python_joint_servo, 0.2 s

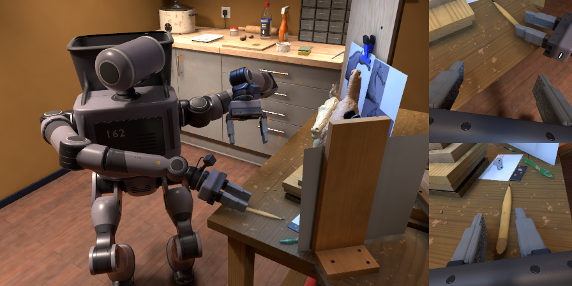R joints 97 -17 -102 62 51 -19 -125, 497 302 807, 44 82 -36, 88 -47 0, 40. L joints 69 111 -28 139 -76 74 38, 324 364 905, 68 -5 -73, -3 -100 4, 94. Torso joints 118. Camera 1277 74 1413, -87 17 -46, 20 98 -2
right.servo_j([1.686, -0.305, -1.786, 1.085, 0.894, -0.336, -2.176])
right.gripper.move(0.040)
left.servo_j([1.206, 1.929, -0.496, 2.432, -1.323, 1.289, 0.666])
left.gripper.move(0.094)
torso.move(0.118)

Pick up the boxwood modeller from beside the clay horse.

right.servo_j([1.626, -0.293, -1.696, 1.086, 0.903, -0.388, -2.296])
left.servo_j([1.203, 1.922, -0.483, 2.426, -1.320, 1.300, 0.668])
torso.move(0.116)
